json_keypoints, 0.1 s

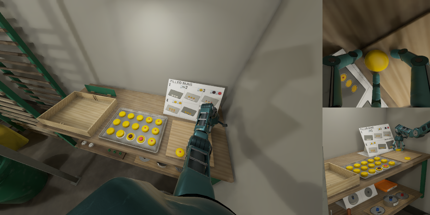R 653 172 829, 0 0 -100, -90 43 0, 71, tips 0 -44 153, 38 22 152, -38 22 152. Base. Head 47 45. Camera 85 60 1518, 48 52 -71, 74 -68 0
{"arm": {"points": [652.7, 172.2, 949.2, 694.2, 152.4, 829.3, 611.8, 192.1, 829.1], "thumb": [0.0, -43.8, 152.7], "index": [38.1, 22.0, 152.4], "middle": [-38.3, 22.1, 152.1]}, "base": [0.0, 0.0, 0.000], "head": [0.828, 0.787]}

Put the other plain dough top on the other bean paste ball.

{"arm": {"points": [652.6, 172.1, 946.2, 694.5, 152.3, 826.4, 611.8, 192.1, 826.0], "index": [38.4, 22.1, 152.5], "middle": [-38.8, 22.4, 152.1]}, "base": [0.1, 0.0, 0.000]}
